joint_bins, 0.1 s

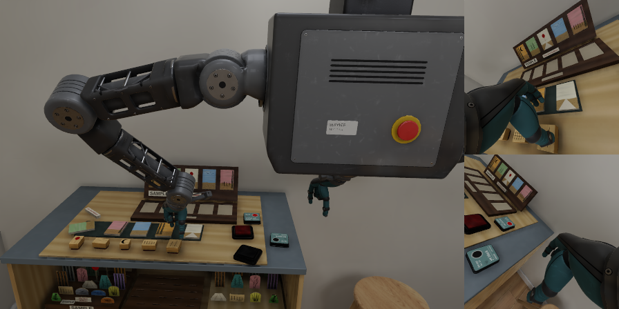R joints 49 42 -95 119 11 -64 75, 393 -60 123, -1 0 -100, 94 34 -1, 53, tips 15 0 124, 15 93 125, 6 44 74, -10 40 66. L joints 7 83 -69 122 -8 -55 116, 304 411 67, 0 1 -100, -89 -45 0, 65, tips 15 -7 124, 24 -86 125, 6 -87 125, -10 -40 66. Torso joints 592. Base. Camera -620 209 652, 95 3 -33, 4 -100 2

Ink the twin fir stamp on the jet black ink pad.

128 128 128 128 128 128 128 142 128 128 128 128 128 128 128 128 128 128 128 128 126 134 126 127 117 141 128 172 128 128 128 128 128 128 128 128 128 128 128 128 128 128 128 128
